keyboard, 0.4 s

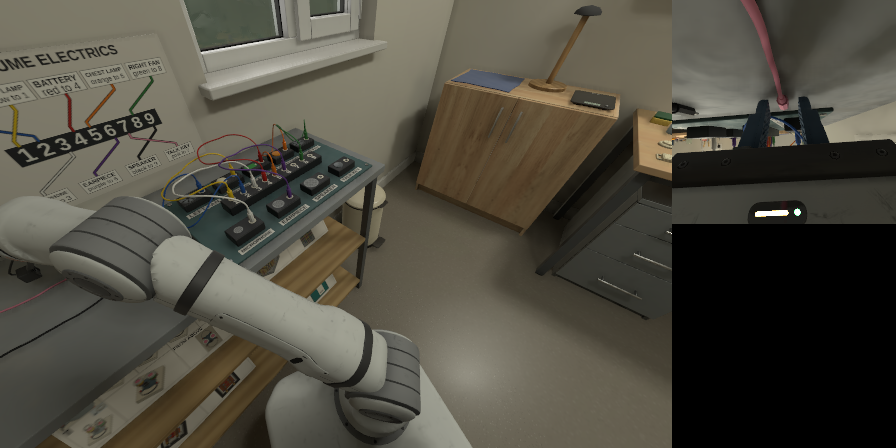R -476 427 378, 51 64 58, -75 0 67, 30. Base. Camera 1245, 0 71 70, 100 0 0

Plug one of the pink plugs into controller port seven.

> f3 x30
